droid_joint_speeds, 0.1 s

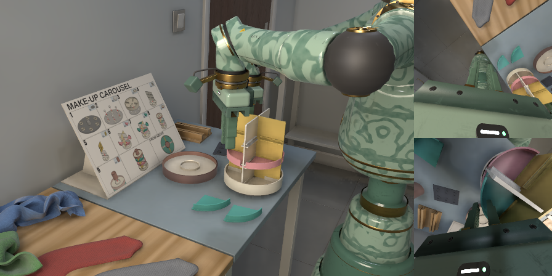R joints 65 16 -79 90 99 -112 66, 439 -37 960, 1 1 -100, -65 76 0, 18. L joints 108 87 -109 125 121 -104 -71, 330 399 1083, 0 -1 -100, 63 -78 0, 18. Torso joints 430. Base. Camera 33 1161 1440, 38 -84 -40, -90 -43 3

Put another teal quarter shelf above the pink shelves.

[0.26, 0.06, 0.01, 0.14, 0.36, -0.18, 0.18, 0.84, 0.00, 0.00, 0.00, 0.00, 0.00, 0.00, 0.00, 0.84, 0.000, 0.000, 0.000, 0.00]
